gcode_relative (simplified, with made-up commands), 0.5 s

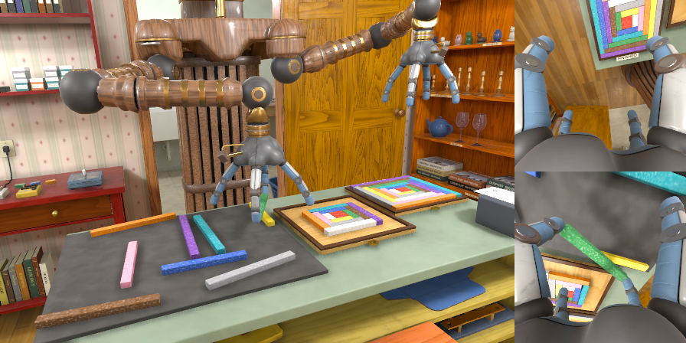R 604 -62 76, 0 0 -100, -89 45 0, 160, tips 0 -92 179, 127 0 172, 0 88 179, -127 0 171. L 465 553 297, 0 0 -100, 57 -82 0, 195, tips 0 110 179, 110 0 179, 0 -110 179, -110 0 179. Camera 1461 -349 418, -91 30 -27, 32 95 -4

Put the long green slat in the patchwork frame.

T1 G91 G1 X-8.4 Y73.6 Z-0.4 A0.2 B0.1 C-19.8 S145.5
